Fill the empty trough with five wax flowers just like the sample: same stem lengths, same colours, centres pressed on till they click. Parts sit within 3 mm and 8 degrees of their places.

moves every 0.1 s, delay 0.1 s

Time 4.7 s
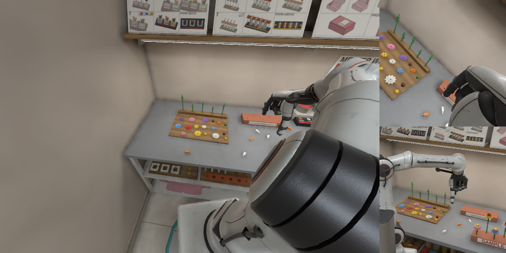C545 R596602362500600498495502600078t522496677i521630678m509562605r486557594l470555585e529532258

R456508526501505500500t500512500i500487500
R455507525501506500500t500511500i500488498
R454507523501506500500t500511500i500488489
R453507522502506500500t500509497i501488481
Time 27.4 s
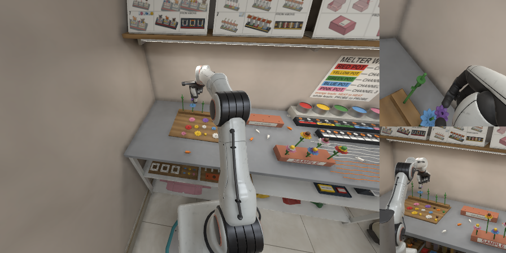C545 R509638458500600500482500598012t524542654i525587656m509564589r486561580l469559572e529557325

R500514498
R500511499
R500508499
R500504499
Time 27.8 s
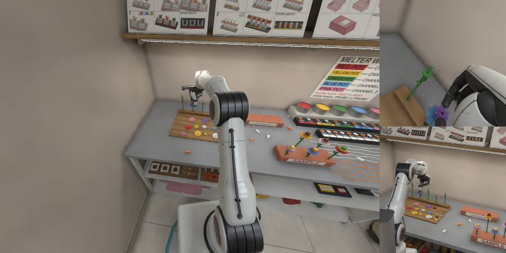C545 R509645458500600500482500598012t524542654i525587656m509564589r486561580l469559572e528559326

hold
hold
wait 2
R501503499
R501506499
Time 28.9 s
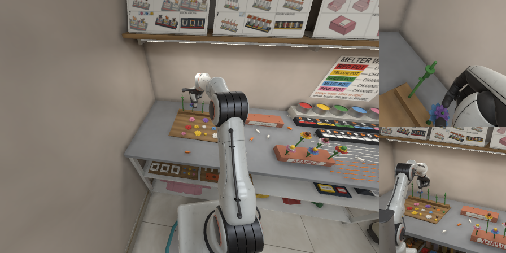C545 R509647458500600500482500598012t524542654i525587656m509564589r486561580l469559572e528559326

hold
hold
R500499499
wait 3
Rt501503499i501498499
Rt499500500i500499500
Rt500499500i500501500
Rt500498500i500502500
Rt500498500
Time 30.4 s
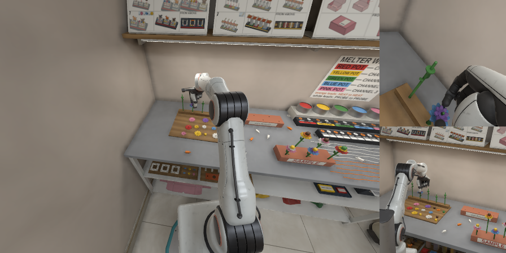C545 R508647458500600500482500598018t524538655i525592657m509564590r486561580l469559573e528559326

Rm500500508r500499506l500499504
Rm500499508l500500503
Rr500500503l500500502
Rm500500504r500500503
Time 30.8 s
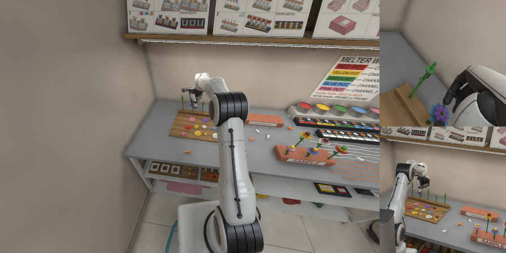C545 R508647458500600500482500598022t524536655i524597657m509562602r486557589l469556580e528559326

Rr500500503l501500502
Rm500500501r500500503l501500503
hold
R500493499
R500482498
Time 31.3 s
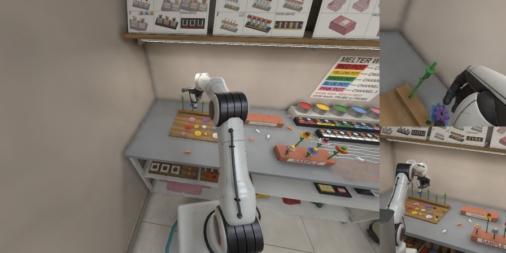C545 R508647458500600500482500598021t524536655i524597657m509562606r486557593l470555584e528559326

R501476494500499500500
R503480488500498500500
R506492477500497500500
R510503465500495500500
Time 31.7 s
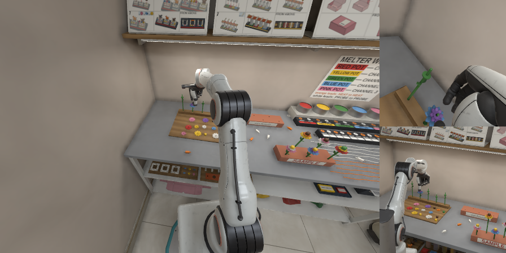C545 R509640456500600500480500598021t524537655i524597657m509562606r486557593l470556584e529556323

R513510456500494500500
R516512452499493500500
R518513452499493500500
R521516454499493501500
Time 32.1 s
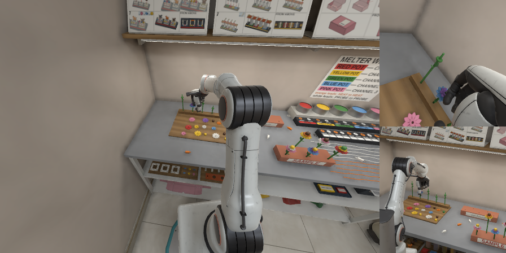C545 R514644436501600501470499596021t524537655i524597657m509562606r486557593l470556584e533543306

R521519455498493501500
R522519455498493500500
R521518456498493500500
R521518456498493500500
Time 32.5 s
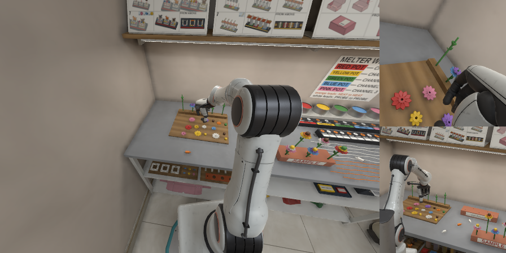C545 R522651419500600502462499592021t524537655i524597657m509562606r486557593l470556584e536539298

R519517461498494500500
R514514471498495500500
R508509482
R503504492499499500500
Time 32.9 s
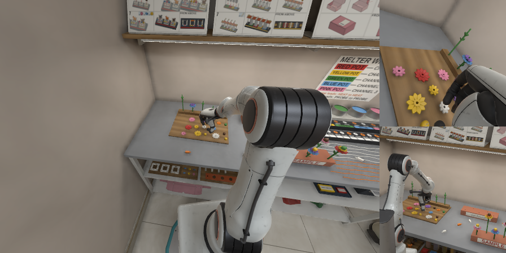C545 R530658402500600501453499588021t524537655i524597657m509562606r486557593l470556584e538536290

R501501498
hold
hold
hold
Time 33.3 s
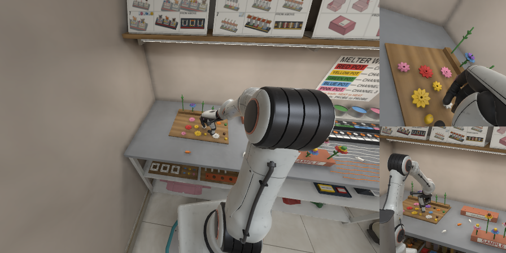C545 R530659401500600501453500588021t524537655i524597657m509562606r486557593l470556584e538536290

R498505496t500503500i500497500
R496512494t500502499i500498499m500500499
R497516495t500504499i500496499m500500497r500500497l500500498
R499515497t500499500i500499500m499500500r500500501l500500501
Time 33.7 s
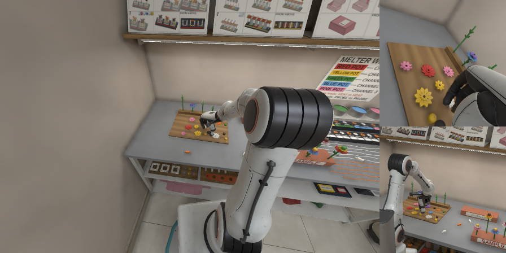C545 R529662400500600500453500588019t524538654i524595657m509562605r486557593l470556584e538536291

R500513498t500501500i500498500m499500500r499500500l501500500
R500510499t500500501m500500502r500500502l500500501
R500506499
Rt500503499i500496499m500500498r500500498l500500498
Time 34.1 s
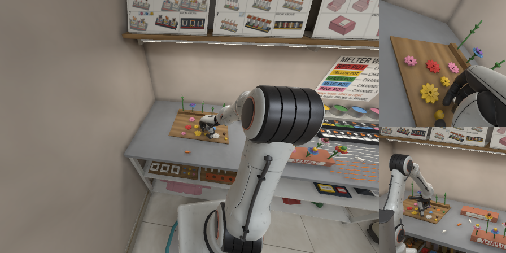C545 R529668399500600500453500588017t524539654i524593656m509561605r486557593l470555584e538538294

Rt500501500i500499500m500500501r499500500l501500500
Rt500503499i500498499m500500499r500500499l501500499
Rt500501501i500498501m500500502r500500501l500500501
Rt500504501i500496501r500500501l500500501
Ri500496501
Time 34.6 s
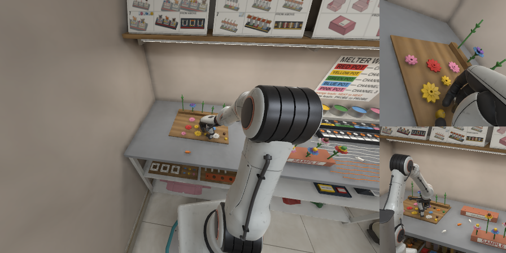C545 R529668399500600500453500588013t524542654i525591656m509561605r486557593l470555584e538538294

Rt500504500i501495500
Rt500503500i501494500
Rt500503500i501494500
Rt500503500i500494500
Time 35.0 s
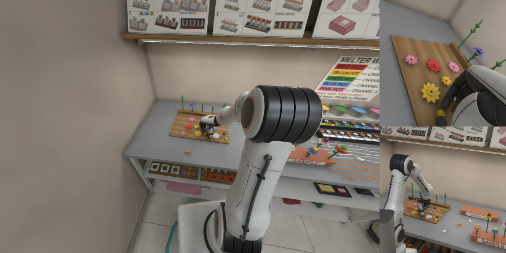C545 R529668399500600500453500588006t524546655i526585657m509561605r486557594l470555585e538538294

Rt500503500i500494500
Rt500504499i501494499
Rt500501499i500498499
Rt501503498i501496497m500501497r500500497l501500498
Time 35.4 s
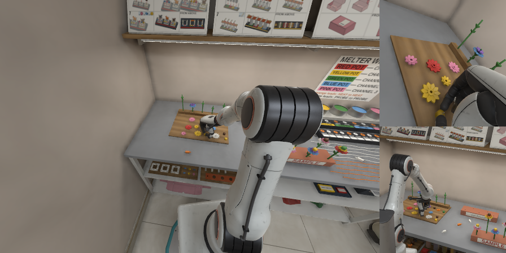C545 R529668399500600500453500588002t524548656i526581658m509561605r486557594l470555585e538538294

Rm500500496r500500496l501500496
Rt501506498i501495498m500500495r500500496
Ri501495498m500500495r500500496l501501496
Rt501507497i501494497m500500495r500500496l501501497
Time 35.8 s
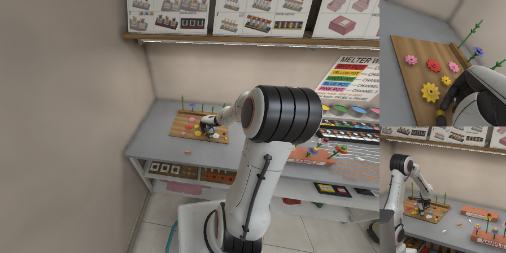C545 R529668399500600500453500588002t525548655i526580657m509562600r486557589l470556580e538538294

Ri501493497m500500496r500501496l501501497
Rt501508496m500500496r500501496l500501497
R500497500i501492496m500500496r500501496l500501497
R500488501t500509496m500500496r500501496l500501497
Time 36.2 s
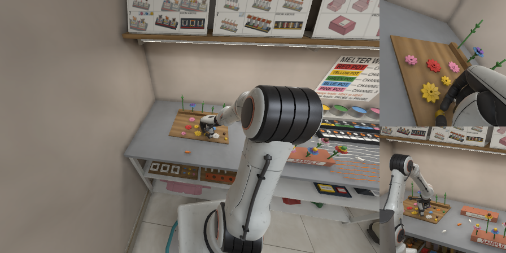C545 R529668399500600500453500588002t525548655i526580657m509562595r486558585l470557577e538538294

R499478504500501500500t501509496m500501496r500501497l500501497
R495475512500502500500
R491478522500503500500t501507497i501494497m500502498r499502498l500501498
R487479534500505500500i501493497m500501498
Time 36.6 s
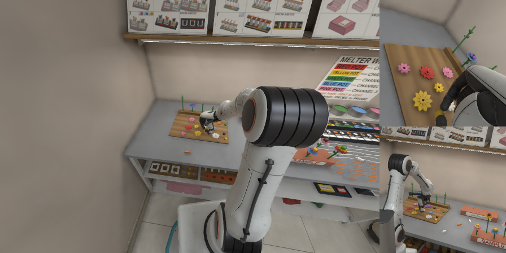C545 R527660403500600500455500589003t524548655i526580657m509563591r486558582l469558573e538537292

R484480541500506500500t501505498i501495498r499502498l500501499
R483478542500507500500m500500501r500501500
R483476542501507500500t501506497m500500501r500501500l501500500
R483476542501507500500t500507497i501494497r500501500
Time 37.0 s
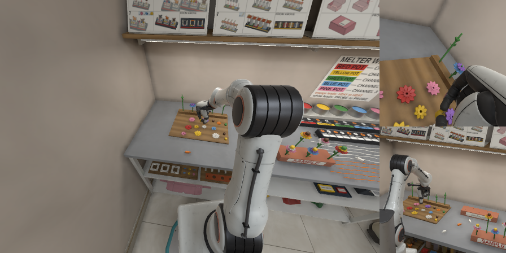C545 R520650423500600499465501594003t525548655i526580658m509564590r486560580l469559572e535541301

R483478543501507500500i501493496m500500499r500501499
R484478543502507500500t501508496i502492496
R484479543502506500500t502509496
R485481542502506500500
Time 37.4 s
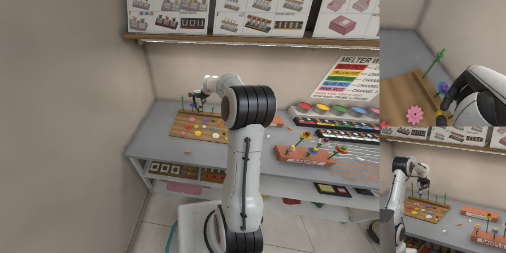C545 R514642439500600499474501596003t524548655i526580658m509564589r486561580l469559572e532545310

R487483540501506500500t501509496
R491487531501505501500
R494492521502503501500
R496495512502502500500
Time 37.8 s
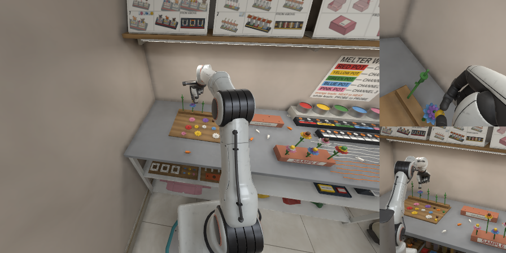C545 R509635456500600499482501598003t524548655i527580658m509564589r486561580l469559572e529556323

R498497506
R499499502
R500499501
hold
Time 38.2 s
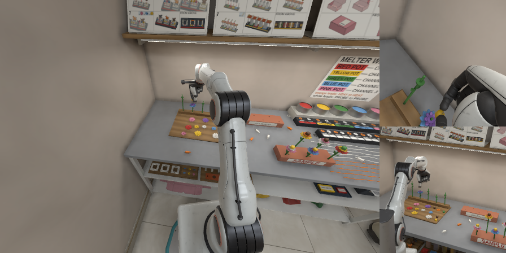C545 R509635458500600499483501598003t524548655i527580658m509564589r486561580l469559572e528557324

hold
R501499499
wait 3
R501507499
R501514500
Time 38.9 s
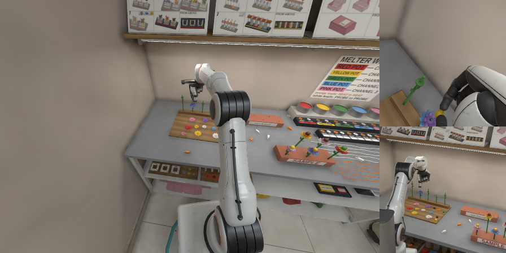C545 R509635458500600500483500598003t524548655i527580658m509564589r486561580l469559572e528557325

R501516500
R500512499
R500510498
R500507499
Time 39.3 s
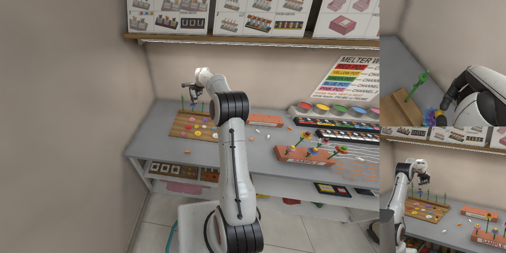C545 R509641458500600500483500598003t524548655i527580658m509564589r486561580l469559572e528558325

R501504499
hold
hold
hold
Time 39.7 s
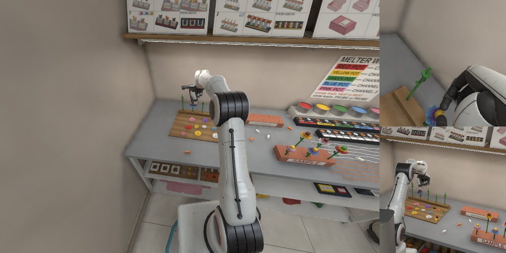C545 R509643458500600500482500598003t524548655i527580658m509564589r486561580l469559572e528558326

R500501499t503513494i502488493
R500504499t503516492i502485491
R500507499
R501510499t503517492i502484491
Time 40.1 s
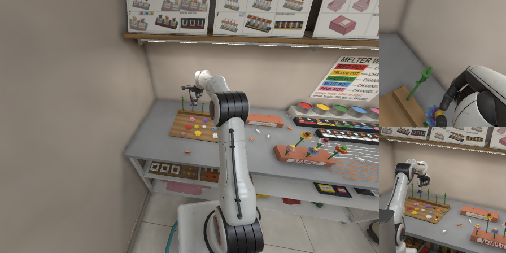C545 R509644458500600500482500598003t524548655i527580657m509564589r486561580l469559572e528558326

R501513498i503484492
R501514498t503517493
R500514498t501517493i503484492
R500513497
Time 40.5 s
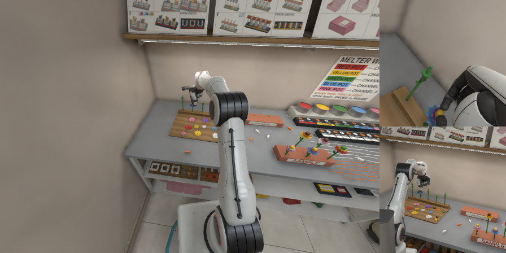C545 R509645459500600501482499598003t525548654i526580657m509564589r486561580l469559572e528559327

R501510497
R501506497
R501502497
R500499497
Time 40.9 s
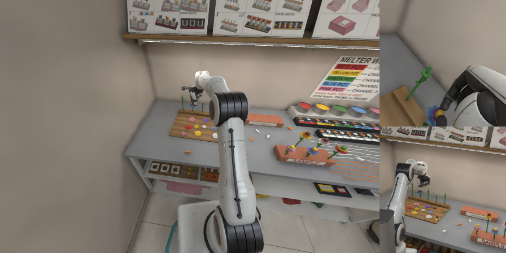C545 R509644459500600501483499598003t524548655i526580657m509564589r486561580l469559572e528559327

R500499498
hold
hold
hold
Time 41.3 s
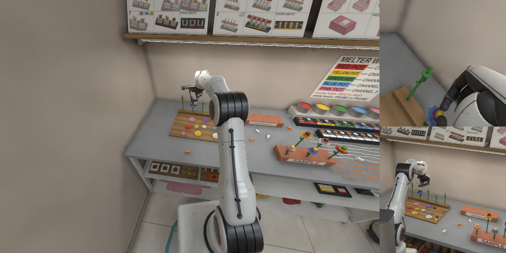C545 R509644458500600500483500598003t524548655i526580657m509564589r486561580l469559572e528559326

R501497499
R501495499
R501492499
R500490499
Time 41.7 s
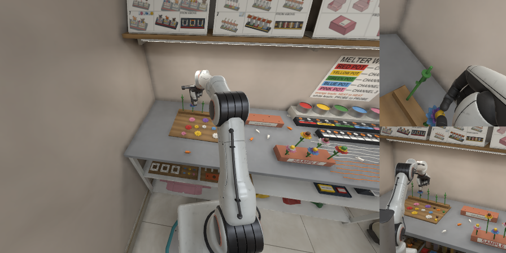C545 R509643458500600500483500598003t523548656i526580657m509564589r486561580l469559572e528558325

R500490499
R500493499
R501496500t503513494i502488494m500501499l500500499
Rt503509496i502492496r499501499
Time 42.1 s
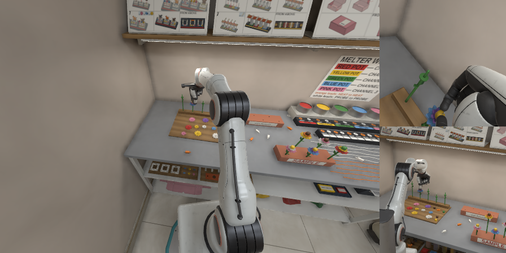C545 R509640458500600500483500598003t523548656i526580658m509564589r486561580l469559572e528558325

R501499499
hold
Rt501509496i501492496
R500497499
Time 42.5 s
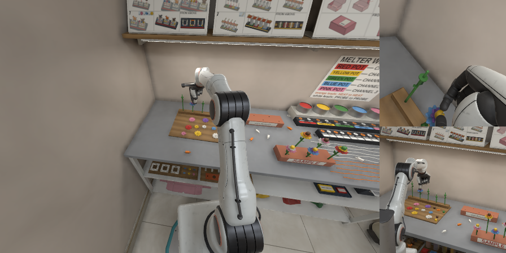C545 R509640458500600500483500598003t525548656i526580658m509565588r485562579l469559571e528558325

R501487498
R503476496
R509471489t501511495i502491495m500500501l501500501
R516474481t501509496i501492496
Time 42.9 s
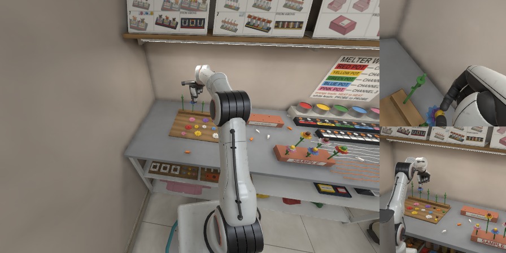C545 R509635458500600500483500598003t524548656i526580658m509565588r485562579l469559571e529556324

R527480473499500500500
R535485469498499500500t502511495i502491495
R542491470t502512494i502489494
R546494474t502514493i503488493
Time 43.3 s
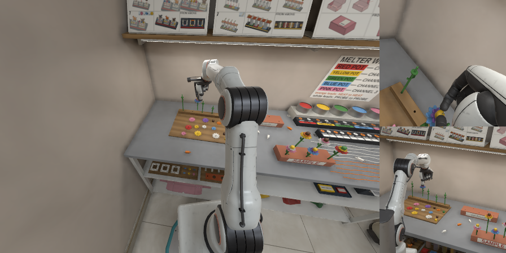C545 R519626447500600500482500598003t524548656i526580658m509564589r485562579l469559572e533548313

R549497482499499500500t502515493i503486493
R552498488t502517492i503485492
R554500492i502484491
R553500493
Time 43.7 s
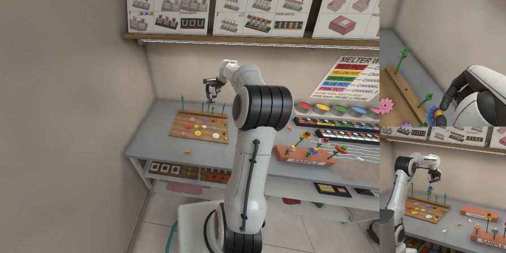C545 R540625439500600500481500598003t524548655i527580658m509565589r485562579l469559572e539544307

R553501494
R552501493
R552502493500499500500
R552502493
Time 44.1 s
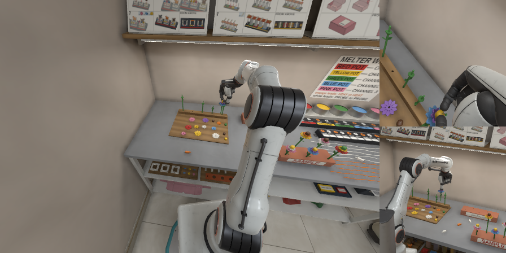C545 R563625436500600499481501598003t524548655i526580658m509565589r485562579l469559572e546545307

R553503493
R551502494500500499500
R552503495
R552503496
